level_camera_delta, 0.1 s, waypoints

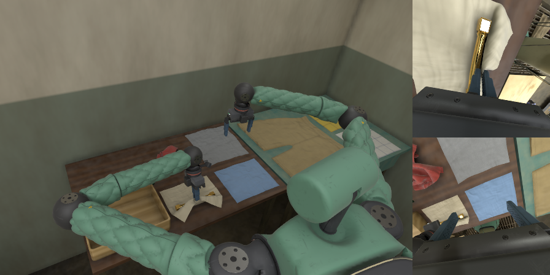R 209 813 1100, 0 100 0, 94 0 35, 110. L 31 1025 866, 14 96 -25, 46 -29 -84, 6. Camera 1073, 5 62 79, 100 -7 0

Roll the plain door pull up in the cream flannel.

R500500500500500500500 L497500505492500495499
